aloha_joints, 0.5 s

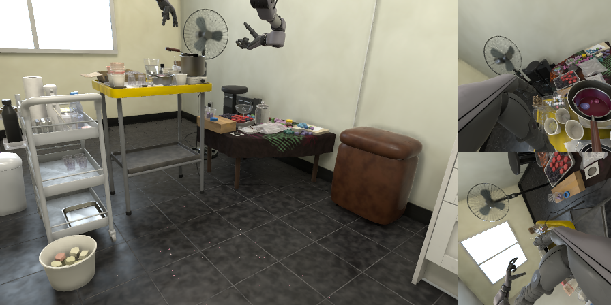R joints 9 -1 67 89 -79 52, 440 2 1053, -9 85 51, 42 50 -76, 96, tips 15 -12 123, 26 105 124, 5 106 125, -11 40 66, -27 38 60. L joints -25 54 117 31 -48 29, 401 451 1091, 0 0 -100, -100 0 0, 96, tips 15 12 123, 26 -105 124, 5 -106 125, -11 -40 67, -27 -38 60. Torso joints 704. Base. Camera -1211 -702 1009, 85 39 -34, 43 -90 4
[-0.437, 0.946, 2.036, 0.533, -0.841, 0.512, 1.00, 0.015, 0.012, 0.123, 0.026, -0.105, 0.124, 0.005, -0.106, 0.125, -0.011, -0.040, 0.067, -0.027, -0.038, 0.060, 0.153, -0.018, 1.177, 1.552, -1.376, 0.913, 1.00, 0.015, -0.012, 0.123, 0.026, 0.105, 0.124, 0.005, 0.106, 0.125, -0.011, 0.040, 0.066, -0.027, 0.038, 0.060, 0.704, 0.000, 0.000, 0.000]

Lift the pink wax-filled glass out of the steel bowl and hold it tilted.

[-0.427, 0.922, 2.025, 0.532, -0.846, 0.487, 1.00, 0.015, 0.012, 0.123, 0.026, -0.105, 0.124, 0.005, -0.106, 0.125, -0.011, -0.040, 0.066, -0.027, -0.038, 0.060, 0.164, -0.017, 1.144, 1.557, -1.375, 0.889, 1.00, 0.015, -0.012, 0.123, 0.026, 0.105, 0.124, 0.005, 0.106, 0.125, -0.011, 0.039, 0.067, -0.027, 0.038, 0.060, 0.666, 0.000, 0.000, 0.000]
